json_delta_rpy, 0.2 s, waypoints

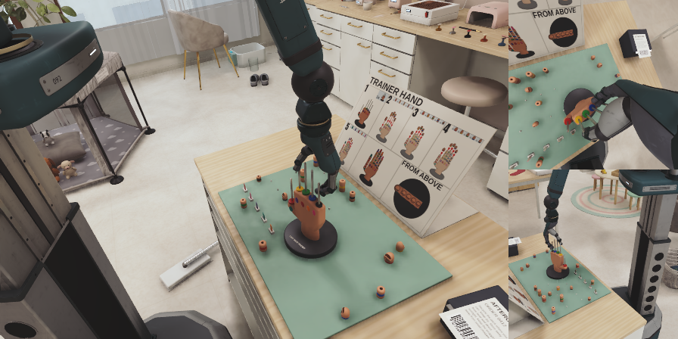R 531 113 211, -43 41 -80, 59 -55 -59, 55, tips 7 23 125, 21 94 126, 8 92 125. Base. Camera 465 -512 685, -7 81 -58, 99 0 -12

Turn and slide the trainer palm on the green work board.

{"arm": {"position": {"x": 1.9, "y": 1.6, "z": 0.4}, "rotation": {"roll": 0.0, "pitch": 1.0, "yaw": -9.2}, "grip": 0.54, "thumb": {"thumb_x": 16.4, "thumb_y": 2.4, "thumb_z": 0.6}, "index": {"index_x": -0.1, "index_y": 0.1, "index_z": 0.0}, "middle": {"middle_x": -5.8, "middle_y": -2.4, "middle_z": -0.3}}, "base": {"forward": 0.2, "left": 0.0, "turn_left": 0.0}}
